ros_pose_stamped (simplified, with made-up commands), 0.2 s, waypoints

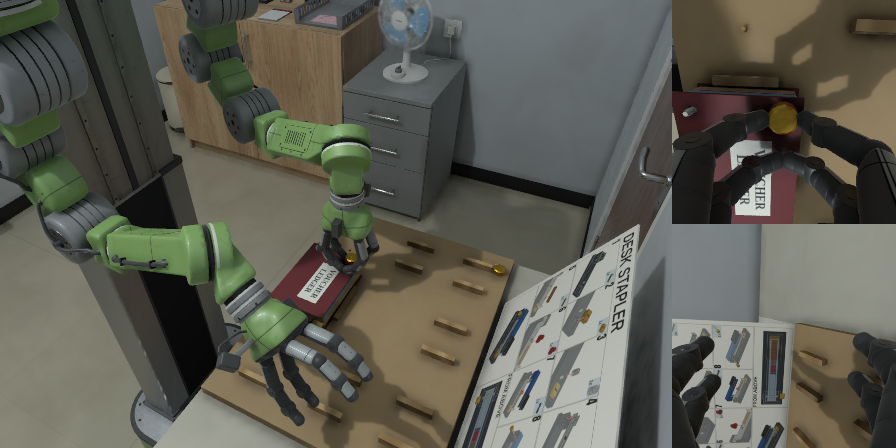R 548 -241 1019, 81 -14 -57, -58 -10 -81, 114, tips 18 -65 147, 18 65 147, -18 65 147, -18 -65 146. L 417 62 943, 0 0 -100, 100 3 0, 20, tips 19 17 147, 18 -19 146, -18 -6 142, -18 6 142. Base. Camera 744 -540 1619, -39 66 -64, 87 49 -3
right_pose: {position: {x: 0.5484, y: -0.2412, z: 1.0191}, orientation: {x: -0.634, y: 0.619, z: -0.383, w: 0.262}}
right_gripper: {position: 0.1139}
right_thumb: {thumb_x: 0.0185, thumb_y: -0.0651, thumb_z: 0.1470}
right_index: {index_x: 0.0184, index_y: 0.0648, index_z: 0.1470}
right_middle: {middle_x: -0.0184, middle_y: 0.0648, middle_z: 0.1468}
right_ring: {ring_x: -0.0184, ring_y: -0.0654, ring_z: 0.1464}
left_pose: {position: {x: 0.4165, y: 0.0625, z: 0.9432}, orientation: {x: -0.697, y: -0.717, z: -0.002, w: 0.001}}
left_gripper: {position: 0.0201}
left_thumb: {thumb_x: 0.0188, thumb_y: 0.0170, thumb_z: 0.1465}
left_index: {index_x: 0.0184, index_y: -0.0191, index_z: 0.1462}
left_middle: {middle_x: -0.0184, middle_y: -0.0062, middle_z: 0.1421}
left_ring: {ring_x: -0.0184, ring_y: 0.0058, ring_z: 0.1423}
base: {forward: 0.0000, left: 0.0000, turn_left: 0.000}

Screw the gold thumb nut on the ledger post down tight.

right_pose: {position: {x: 0.5489, y: -0.2412, z: 1.0187}, orientation: {x: -0.634, y: 0.619, z: -0.382, w: 0.262}}
right_thumb: {thumb_x: 0.0185, thumb_y: -0.0659, thumb_z: 0.1470}
right_index: {index_x: 0.0184, index_y: 0.0642, index_z: 0.1469}
right_middle: {middle_x: -0.0184, middle_y: 0.0651, middle_z: 0.1467}
right_ring: {ring_x: -0.0184, ring_y: -0.0658, ring_z: 0.1463}
left_pose: {position: {x: 0.4147, y: 0.0623, z: 0.9424}, orientation: {x: -0.727, y: -0.686, z: -0.001, w: 0.002}}
left_gripper: {position: 0.0052}
left_thumb: {thumb_x: 0.0183, thumb_y: 0.0034, thumb_z: 0.1414}
left_index: {index_x: 0.0194, index_y: 0.0018, index_z: 0.1382}
left_middle: {middle_x: -0.0184, middle_y: -0.0001, middle_z: 0.1396}
left_ring: {ring_x: -0.0184, ring_y: 0.0000, ring_z: 0.1398}
base: {forward: 0.0004, left: 0.0006, turn_left: 0.000}
